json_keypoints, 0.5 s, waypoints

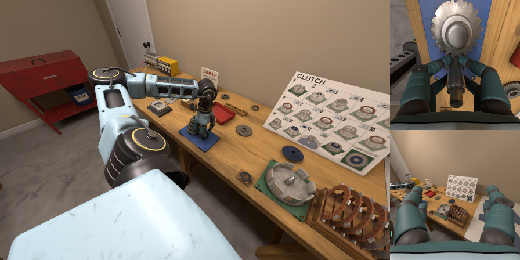R 335 -338 1349, 67 74 -7, 73 -68 -9, 112, tips 19 -66 131, 19 66 131, -19 66 131, -19 -66 131. L 352 419 936, 1 1 -100, 97 26 1, 10, tips 19 13 130, 19 -13 130, -19 -10 130, -19 10 130. Base. Head 59 46. Camera 94 69 1395, 36 60 -72, 86 -51 0
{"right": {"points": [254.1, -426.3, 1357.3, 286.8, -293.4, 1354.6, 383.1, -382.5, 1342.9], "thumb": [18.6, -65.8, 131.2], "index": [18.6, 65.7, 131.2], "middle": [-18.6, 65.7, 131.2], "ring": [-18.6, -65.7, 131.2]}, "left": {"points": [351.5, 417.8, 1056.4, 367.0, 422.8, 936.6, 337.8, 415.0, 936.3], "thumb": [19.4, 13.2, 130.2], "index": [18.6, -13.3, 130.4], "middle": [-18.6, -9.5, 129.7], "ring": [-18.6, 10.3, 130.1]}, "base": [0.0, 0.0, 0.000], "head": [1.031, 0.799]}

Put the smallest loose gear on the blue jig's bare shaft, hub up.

{"right": {"points": [254.1, -426.2, 1357.2, 286.8, -293.4, 1354.5, 383.0, -382.5, 1343.0]}, "left": {"points": [351.2, 417.6, 1051.0, 361.7, 421.2, 931.0, 342.4, 416.0, 930.9], "thumb": [18.4, 15.4, 130.2], "index": [18.6, -12.1, 129.3], "middle": [-18.6, -12.3, 129.6], "ring": [-18.6, 12.5, 129.1]}, "base": [0.0, -0.1, 0.000]}
